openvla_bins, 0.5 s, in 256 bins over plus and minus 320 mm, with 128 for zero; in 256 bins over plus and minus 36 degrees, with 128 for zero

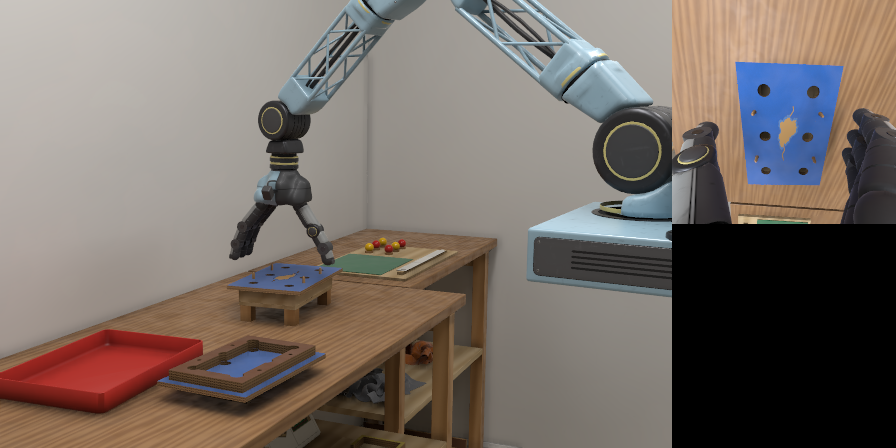R -110 61 1958, -2 99 15, -93 -7 35, 152, tips 0 -100 172, 30 97 174, 0 97 174, -30 97 174. Camera 495, 0 -99 -15

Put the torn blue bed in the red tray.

129 128 142 128 127 128 255 128 128 128 128 128 128 128 128 128 128 128 128
